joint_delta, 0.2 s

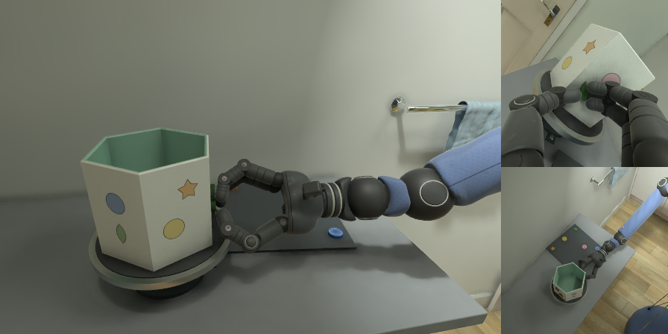R joints 52 53 -99 105 23 19 106, 716 -48 149, 41 91 0, 69 -31 65, 7, tips 0 -16 159, 15 13 161, -15 13 160. Torso joints 822. Camera 346 129 408, 76 -50 -42, -54 -84 2

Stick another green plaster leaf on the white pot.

R503496495498503497501493t500506497i500497499m500496498
